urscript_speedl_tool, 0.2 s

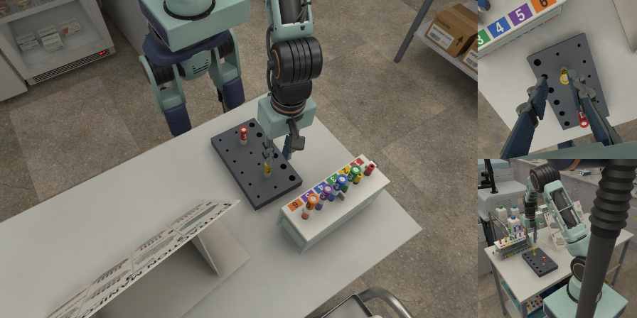R 90 645 399, 0 100 0, -92 0 -40, 34. Base. Camera 792, 0 86 51, 100 0 0

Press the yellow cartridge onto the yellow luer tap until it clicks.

speedl(in_tool([-0.055, 0.041, 0.082, 0.00, 0.00, -0.40]), a=5)
rq_move(192)
set_base([0.000, 0.000, 0.00])
